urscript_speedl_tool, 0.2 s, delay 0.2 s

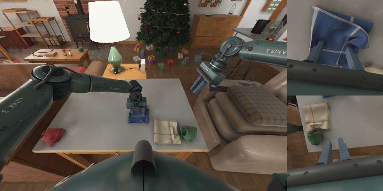R 247 340 380, -34 94 -3, -9 0 100, 18. L -35 544 389, 5 100 0, 100 -5 1, 57. Base. Head 0 45. Camera 1321, 0 71 71, 100 0 0

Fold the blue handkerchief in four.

speedl(in_tool([0.000, 0.000, 0.000, 0.00, 0.00, 0.00]), a=5) # right
rq_move(214) # right
speedl(in_tool([0.000, 0.017, 0.002, 0.00, 0.00, 0.00]), a=5) # left
rq_move(35) # left
set_base([0.000, 0.000, 0.00])
set_head([0.00, 0.00])
